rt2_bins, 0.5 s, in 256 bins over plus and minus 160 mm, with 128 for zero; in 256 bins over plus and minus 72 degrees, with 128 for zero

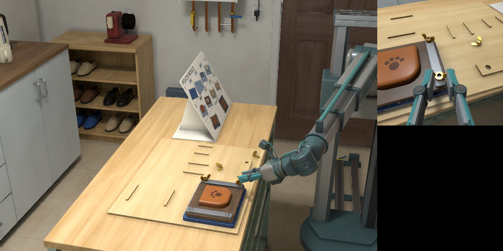R 679 -415 83, -23 -84 -49, -96 27 0, 21. Base. Camera 2163 -218 996, -87 -23 -43, -25 97 -2

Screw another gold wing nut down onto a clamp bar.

0 131 131 134 205 110 121 254 128 128 128
